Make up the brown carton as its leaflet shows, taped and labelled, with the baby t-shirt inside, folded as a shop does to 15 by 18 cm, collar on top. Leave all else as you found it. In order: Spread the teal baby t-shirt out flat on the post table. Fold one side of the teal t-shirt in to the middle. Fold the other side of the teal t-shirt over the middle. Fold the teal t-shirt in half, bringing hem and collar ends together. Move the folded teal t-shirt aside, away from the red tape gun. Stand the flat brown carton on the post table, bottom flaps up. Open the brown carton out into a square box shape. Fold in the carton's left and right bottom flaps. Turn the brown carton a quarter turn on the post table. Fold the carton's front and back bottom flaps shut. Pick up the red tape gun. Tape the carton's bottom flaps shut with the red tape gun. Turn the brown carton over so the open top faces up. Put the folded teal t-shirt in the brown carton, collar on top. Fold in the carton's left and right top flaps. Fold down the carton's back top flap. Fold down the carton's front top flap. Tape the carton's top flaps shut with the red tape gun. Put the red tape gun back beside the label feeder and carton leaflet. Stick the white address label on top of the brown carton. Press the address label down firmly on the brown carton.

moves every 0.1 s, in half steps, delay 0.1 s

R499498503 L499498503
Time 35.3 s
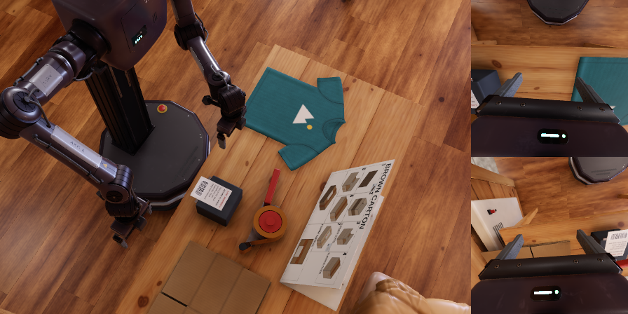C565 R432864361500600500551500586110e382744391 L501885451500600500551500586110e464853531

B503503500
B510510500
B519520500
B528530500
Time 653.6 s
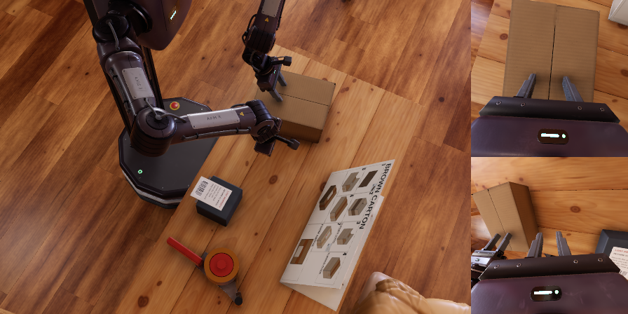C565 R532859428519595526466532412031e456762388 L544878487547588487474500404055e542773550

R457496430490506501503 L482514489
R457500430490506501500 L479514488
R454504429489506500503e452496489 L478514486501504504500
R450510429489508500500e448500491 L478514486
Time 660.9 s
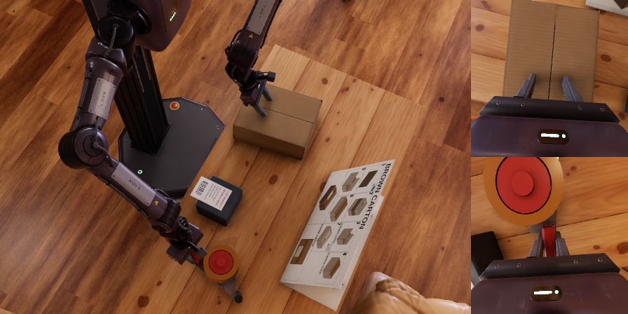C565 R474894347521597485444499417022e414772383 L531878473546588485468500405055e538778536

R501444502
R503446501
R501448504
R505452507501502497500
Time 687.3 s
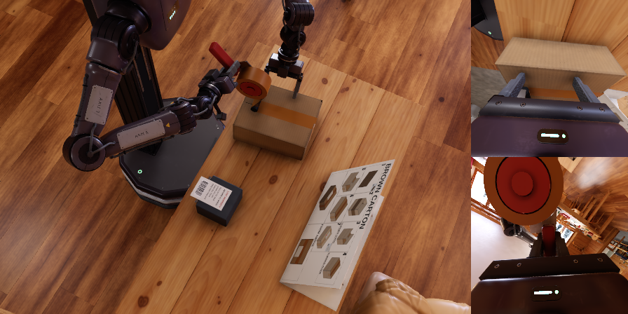C565 R503834487546521586424560526022e408795391 L542878488486591460594500467099e537787583

R492506503501500504500
R483510506501500502500
R477510506500500500500
R475510507500500500500
R477508508501500502500
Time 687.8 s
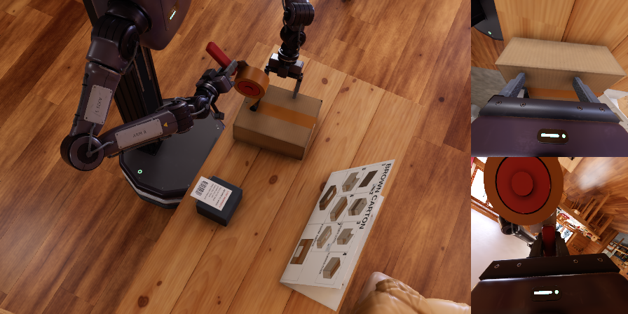C565 R500835488547520586427563526022e406793391 L542878488486591460594500467099e537787583

R479508507501500502500
R477510506500500500500
R477510506500500500500
R477508508501500502500
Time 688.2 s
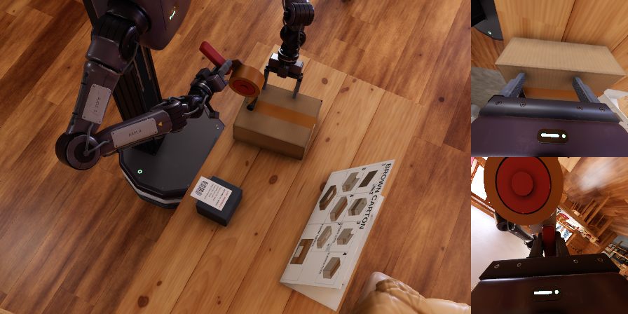C565 R496836489548519586429566525022e404791391 L542878488486591460594500467099e537787583

R477510508501500502500
R477510508498500501500
R477510508498498501500
R477510508500500500500
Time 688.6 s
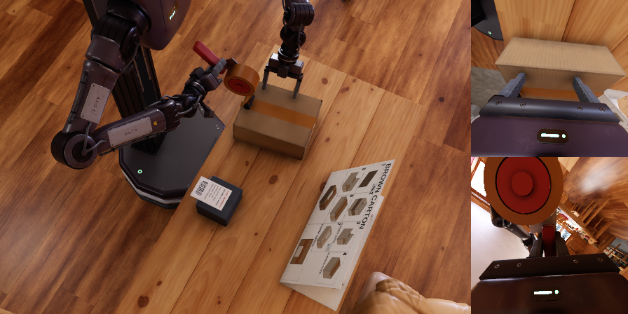C565 R491837491549519585432569524022e402790390 L542878488486591460594500467099e537787583

R477510508500500500500
R477510506501500502500
R477510506501500502500
R481510507501500502500
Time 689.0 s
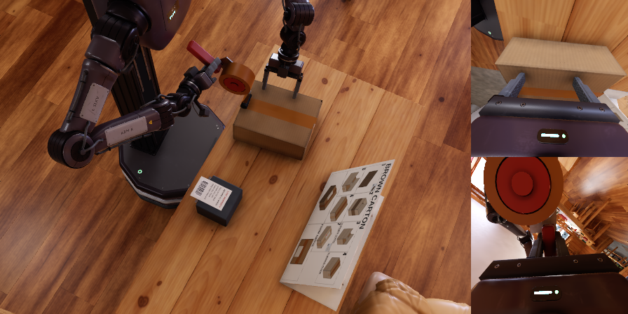C565 R487838492549518585435572523022e401788390 L542878488486591460594500467099e537787583

hold
hold
hold
R494504500
R492504501502498506500
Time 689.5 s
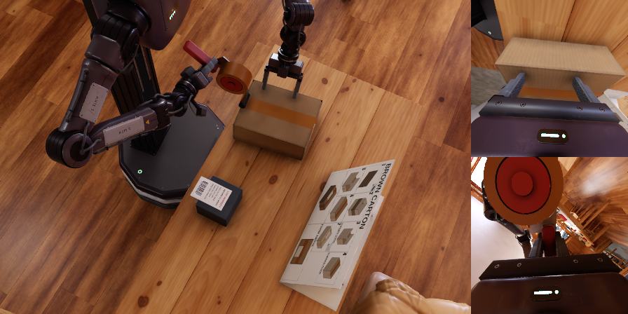C565 R486839493550517585436574522022e401788390 L542878488486591460594500467099e537787583

R489504504
R487504505
R486506503
R491500503
